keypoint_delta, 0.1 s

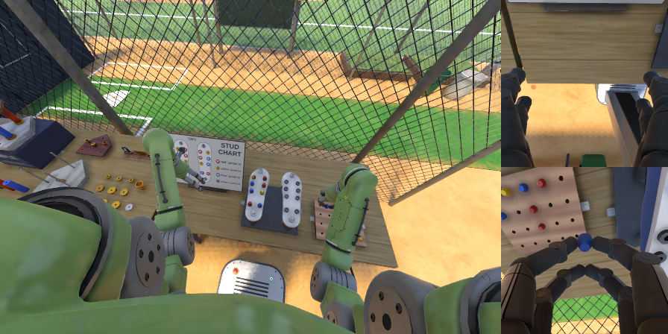R 339 687 286, 5 99 13, -94 1 33, 14, tips 19 -14 147, 18 16 146, -18 7 146, -18 -6 146. L -281 628 349, 0 100 0, 98 0 -18, 126, tips 18 74 147, 18 -74 147, -18 -74 147, -18 74 147. Base. Camera 914, 0 82 57, 100 0 0

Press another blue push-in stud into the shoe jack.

R447484500485501505511501495t500504499i500495498m500497498r500504498 L500500500500500500500500500 B500500500
